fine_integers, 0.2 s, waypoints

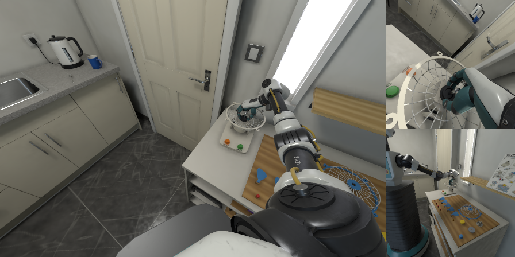R 473 -580 139, -1 0 -100, 81 58 -1, 34, tips 15 23 124, 24 71 125, 6 73 125, -10 40 63, -21 39 57. Base. Head -26 47. Camera 71 -41 705, 60 -30 -74, -44 -90 0
47299,-57952,13947,-14346,-27920,97,3408,1539,2295,12414,2411,7088,12518,625,7318,12536,-965,3992,6327,-2078,3899,5655,0,0,0,-4549,8215

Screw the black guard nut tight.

47227,-58021,13949,-19637,-24532,108,1951,1659,3886,12037,2311,6178,12356,547,6383,12279,-959,3994,5844,-2057,3957,5320,49,33,0,-4547,8214
